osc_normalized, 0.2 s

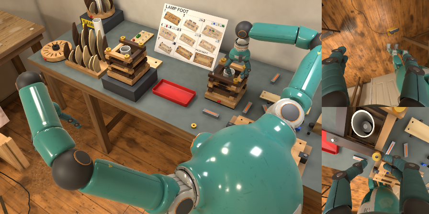R 401 -371 217, -1 1 -100, -66 -75 0, 36, tips 0 -27 146, 12 26 146, -12 26 147. L 401 457 359, 0 -1 -100, 0 -100 1, 126, tips 0 75 145, 12 -74 147, -12 -74 147. Base. Camera -316 449 1112, 60 -34 -73, -53 -84 -5

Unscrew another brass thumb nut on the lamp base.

[-0.005, -0.011, -0.012, -0.008, 0.005, -0.018, 0.43, 0.000, 0.000, 0.000, 0.000, 0.000, 0.000, 0.000, 0.000, 0.000, 0.000, 0.000, 0.000, 0.000, 0.000, 0.000, -1.00, 0.000, 0.000, 0.000, 0.000, 0.000, 0.000, 0.000, 0.000, 0.000, 0.000, 0.000, 0.000]
